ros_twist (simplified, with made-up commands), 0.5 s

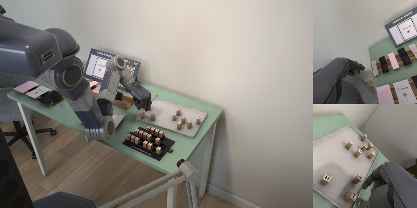R 450 -319 69, -1 -1 -100, -7 -100 1, 11, tips 15 29 124, 15 65 126, 7 44 74, -10 41 66, -21 39 60. L 455 330 321, 0 0 -100, -100 0 0, 96, tips 15 12 123, 21 -106 124, 4 -106 125, -13 -107 122, -28 -104 102. Base. Camera -504 -684 801, 78 25 -57, 30 -95 0

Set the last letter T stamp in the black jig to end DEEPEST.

right_twist: {linear: {x: 0.010, y: 0.009, z: -0.013}, angular: {x: 0.00, y: -0.01, z: 0.01}}
right_gripper: {position: 0.011}
right_thumb: {thumb_x: 0.000, thumb_y: 0.000, thumb_z: 0.000}
right_index: {index_x: 0.000, index_y: 0.000, index_z: 0.000}
right_middle: {middle_x: 0.000, middle_y: 0.000, middle_z: 0.000}
right_ring: {ring_x: 0.000, ring_y: 0.000, ring_z: 0.000}
right_little: {little_x: 0.000, little_y: 0.000, little_z: 0.000}
left_twist: {linear: {x: -0.001, y: 0.000, z: 0.000}, angular: {x: 0.00, y: 0.00, z: 0.00}}
left_gripper: {position: 0.096}
left_thumb: {thumb_x: 0.000, thumb_y: 0.000, thumb_z: 0.000}
left_index: {index_x: 0.000, index_y: 0.000, index_z: 0.000}
left_middle: {middle_x: 0.000, middle_y: 0.000, middle_z: 0.000}
left_ring: {ring_x: 0.000, ring_y: 0.000, ring_z: 0.000}
left_little: {little_x: 0.000, little_y: 0.000, little_z: 0.000}
cmd_vel: {linear: {x: 0.000, y: 0.000}, angular: {z: 0.000}}
